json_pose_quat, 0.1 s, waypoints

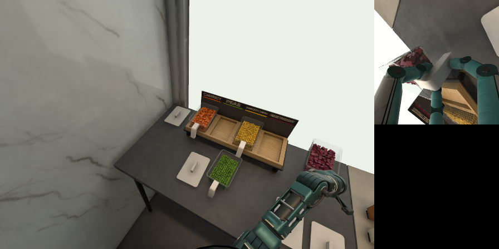R 639 -257 1010, 60 -10 -80, -26 92 -31, 26, tips 0 -18 151, 31 18 151, -10 6 152. Base. Camera 102 39 1661, 62 35 -71, 49 -87 0
{"arm": {"position": [0.639, -0.257, 1.010], "rotation": [0.300, -0.173, 0.932, -0.109], "gripper": 0.026, "thumb": [0.000, -0.018, 0.151], "index": [0.031, 0.018, 0.151], "middle": [-0.010, 0.006, 0.152]}, "base": [0.000, 0.000, 0.000]}

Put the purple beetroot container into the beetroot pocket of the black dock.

{"arm": {"position": [0.628, -0.194, 1.040], "rotation": [0.310, -0.182, 0.927, -0.106], "gripper": 0.012, "thumb": [0.000, -0.004, 0.144], "index": [0.006, 0.006, 0.141], "middle": [0.015, -0.007, 0.134]}}
